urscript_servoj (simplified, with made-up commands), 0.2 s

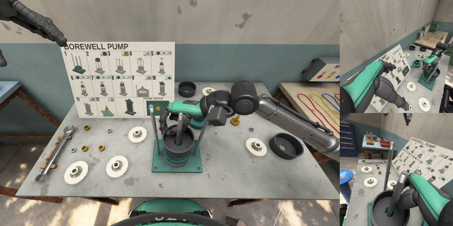R joints 41 51 -47 134 74 -57 20, 331 6 125, -25 37 -89, 62 77 15, 0, tips 16 44 120, 23 56 124, 6 54 123, -10 43 56, -22 42 51. L joints 57 78 -19 101 124 -89 7, 405 289 342, -31 -46 -84, -83 55 0, 96, tips 15 12 123, 21 -106 124, 4 -106 125, -13 -107 122, -28 -104 102. Torso joints 263. Base. Head 0 45. Camera 125 0 471, 63 0 -78, 0 -100 0
right: servoj([0.7227, 0.8835, -0.8254, 2.3307, 1.2910, -1.0004, 0.3541])
right: rq_move(255)
right: set_thumb([0.016, 0.044, 0.120])
right: set_index([0.023, 0.056, 0.124])
right: set_middle([0.006, 0.054, 0.123])
right: set_ring([-0.010, 0.043, 0.056])
right: set_little([-0.022, 0.042, 0.051])
left: servoj([0.9979, 1.3533, -0.3402, 1.7680, 2.1574, -1.5495, 0.1172])
left: rq_move(0)
left: set_thumb([0.015, 0.012, 0.123])
left: set_index([0.021, -0.106, 0.124])
left: set_middle([0.004, -0.106, 0.125])
left: set_ring([-0.013, -0.107, 0.122])
left: set_little([-0.028, -0.104, 0.102])
set_torso([0.263])
set_base([0.000, 0.000, 0.0000])
set_head([0.0016, 0.7858])

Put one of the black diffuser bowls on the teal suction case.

right: servoj([0.6769, 0.8883, -0.8522, 2.3105, 1.2534, -0.9566, 0.3171])
right: set_thumb([0.021, 0.082, 0.093])
right: set_index([0.018, 0.029, 0.108])
right: set_middle([0.004, 0.032, 0.109])
set_base([0.000, 0.000, 0.0002])
set_head([0.0007, 0.7843])
